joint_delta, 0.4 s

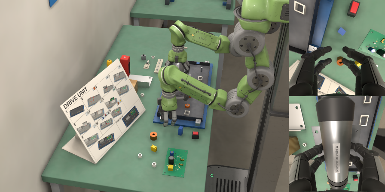R joints -18 -38 72 81 117 151 -47, 383 -104 137, 1 0 -100, -100 -3 -1, 53, tips 18 -34 146, 18 35 146, -18 35 146, -18 -34 146. L joints -1 -23 34 105 115 155 46, 378 192 83, 1 -1 -100, -36 93 -1, 27, tips 18 22 146, 18 -21 146, -18 -22 146, -18 22 146. Torso joints 811. Base. Camera 179 1515 1246, 18 -77 -61, -98 -21 -2

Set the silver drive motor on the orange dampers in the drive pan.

R374463460571509494649485t500536486i500450476m500449476r500549476 L500486521486515483515501t500500500i500500500m500500500r500500500
